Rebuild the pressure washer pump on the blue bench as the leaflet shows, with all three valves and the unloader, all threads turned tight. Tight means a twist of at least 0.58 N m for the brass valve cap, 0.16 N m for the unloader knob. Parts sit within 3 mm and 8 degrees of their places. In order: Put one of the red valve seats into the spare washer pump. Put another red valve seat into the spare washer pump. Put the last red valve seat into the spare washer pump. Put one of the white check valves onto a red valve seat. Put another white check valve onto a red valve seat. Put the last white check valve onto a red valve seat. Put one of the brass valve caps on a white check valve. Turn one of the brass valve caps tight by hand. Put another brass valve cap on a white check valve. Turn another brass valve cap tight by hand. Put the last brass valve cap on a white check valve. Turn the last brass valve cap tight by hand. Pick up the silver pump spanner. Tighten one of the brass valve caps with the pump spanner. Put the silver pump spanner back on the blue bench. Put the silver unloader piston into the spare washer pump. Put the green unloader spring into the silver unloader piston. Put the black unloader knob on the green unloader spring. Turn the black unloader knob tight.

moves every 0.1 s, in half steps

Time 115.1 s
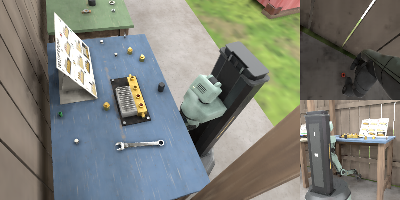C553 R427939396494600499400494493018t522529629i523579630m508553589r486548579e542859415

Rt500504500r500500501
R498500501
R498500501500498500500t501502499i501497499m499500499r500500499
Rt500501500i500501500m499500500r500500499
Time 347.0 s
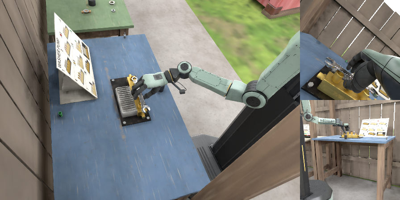C553 R511714418448584484420446475036t519528649i531583650m508583650r486549579e636667395

hold
Rt500501500r500500501
hold
R500502500
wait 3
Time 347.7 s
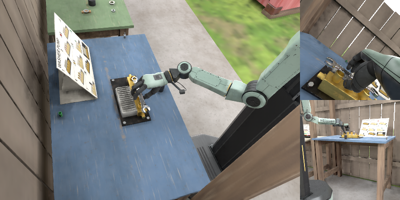C553 R511715418448584484420446475036t519529649i531584650m508584650r486549580e635667395

R499500498501500497500
R499500498502500492500
R500498500502500487500
R501496502505500484500
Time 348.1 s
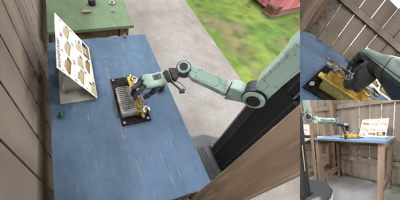C553 R511715417453587485417451474036t519529649i531584650m508584650r486549580e635667396

R501496502506500481500
R500494500506500478500
R497494499508500477500
R497494499508500477500
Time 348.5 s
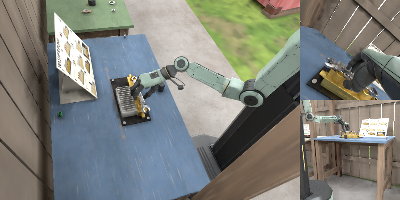C553 R511714418465593489411463473036t519529649i531584650m508584650r486549580e632667397

R498496501508500477500
R498494501506500478500
R498494501506500478500
R497494499507500480500
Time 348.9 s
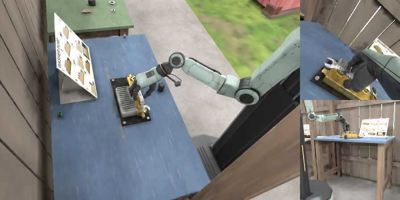C553 R512713418484598495406483471036t519529649i531584650m508584650r486549580e626666399

R497496499505500484500
R499496498503500485500
R499496498503500489500
hold
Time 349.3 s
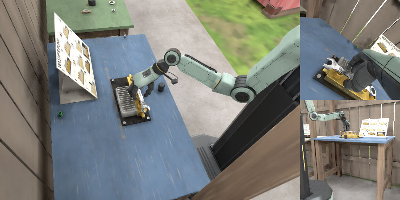C553 R512713418495600498405494471036t519529649i531584650m508584650r486549580e622665400

hold
R500500500500498500500t500502500i500498500m500499500
Rt500505500i500494500m500495500
R498500501500498500500t500508500m500492500
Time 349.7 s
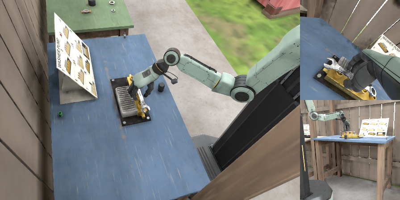C553 R512713418495600498405495470032t519531649i531581650m508582650r486549580e621665400

R500500500500498500500t500504500i500494500
R500500500500498500500t500504500i500494500m500495500
Rt500503500m500496500
Rt500504500
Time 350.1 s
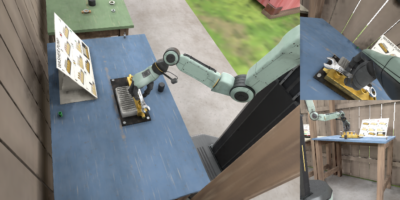C553 R512713418495600498405495469020t520536649i531575650m508575650r486549580e621665400

R500500500500498500500t500503499i500497499m500499499
Rt501511497i499493498m500496498r500500497
Rt502516495i498491497m500493497
Rt501514495r500500496
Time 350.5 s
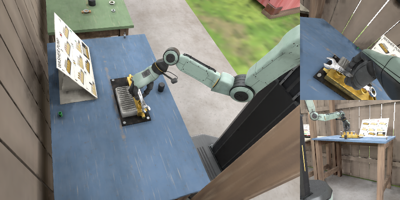C553 R512713418495600498405495468016t520538648i531573650m508573649r486549577e621665401

Rt501514496i499491497r500500497
Rt501516495i499490497m500492497r500500497
Rt503524492i498486496m499489496r500501497
Rt503525491i498486495r500501497
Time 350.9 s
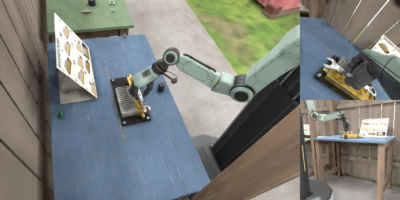C553 R512713418495600498405495468015t519538648i531572650m508573649r486549574e621665401

Rr500501497
Rt503523492i498487495r500501497
R500500500500498500500t503522493i498488496m500490496r500501497
Rt503521493i498489496m500491496r500501497
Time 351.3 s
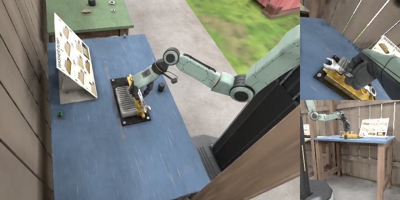C553 R512713418495600498406495468014t519538648i531572650m508572649r486550570e621665401

Rt502520494r500501498
Rt502519494i498490497m499492497
Rt502518494m499493497
R502496499t502518495i498491497
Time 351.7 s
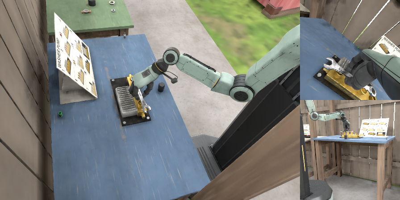C553 R512713418495600498406495467015t519538648i531572650m508572649r486552568e621665401

R502490499t502517495
R501482502500502500500
R505476504500508500500
R510476506500516500500
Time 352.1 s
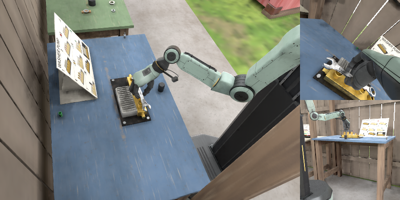C553 R512710418495600498405495470015t519538648i530572650m508572649r486552568e621665400

R515482510500524500500
R519490514500532500500
R524496514500536500500
R522498515500536500500
